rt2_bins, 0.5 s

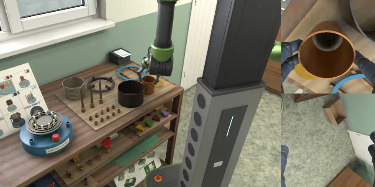R 212 -216 226, 55 3 -84, 84 5 55, 126, tips 0 -75 146, 12 74 147, -12 74 147. L 401 145 97, 0 0 -100, 43 90 1, 72, tips 0 44 145, 12 -46 146, -12 -45 147. Base. Camera -818 644 909, 77 -29 -57, -33 -94 3

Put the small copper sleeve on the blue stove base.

0 128 128 128 128 128 128 0 128 128 128 128 128 128 128 128 128 121 154 202 128 129 145 139 128 127 128 128 129 128 128 129 128 128 128 128
